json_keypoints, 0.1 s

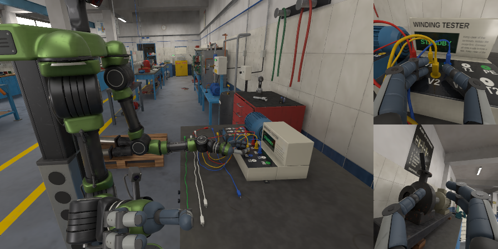R 338 -610 1340, 43 -69 58, -90 -35 26, 40, tips 0 -29 145, 12 28 147, -12 28 146. L 719 140 1039, 99 14 -4, 14 -99 -6, 27, tips 0 22 144, 12 -21 146, -12 -22 146. Base. Camera 364 -784 1531, 4 94 -35, 100 -5 -3
{"right": {"points": [286.8, -527.6, 1270.3, 365.7, -599.9, 1332.5, 311.2, -620.8, 1347.9], "thumb": [0.0, -29.4, 145.1], "index": [11.5, 28.2, 146.7], "middle": [-11.5, 28.0, 146.3]}, "left": {"points": [600.8, 122.3, 1043.5, 722.8, 116.7, 1037.0, 716.1, 162.7, 1040.0], "thumb": [0.0, 22.0, 144.2], "index": [11.5, -21.5, 145.8], "middle": [-11.5, -21.8, 146.0]}, "base": [0.0, 0.0, 0.000]}

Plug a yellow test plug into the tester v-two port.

{"right": {"points": [287.0, -527.8, 1269.8, 365.9, -600.1, 1331.9, 311.3, -621.1, 1347.4], "thumb": [0.0, -29.3, 145.1], "index": [11.5, 29.0, 146.7], "middle": [-11.5, 27.9, 146.4]}, "left": {"points": [571.0, 110.5, 1048.9, 694.6, 97.7, 1045.6, 684.2, 161.8, 1045.7], "thumb": [0.0, 30.2, 145.7], "index": [11.5, -29.2, 146.4], "middle": [-11.5, -33.6, 146.4]}, "base": [0.0, 0.1, 0.000]}
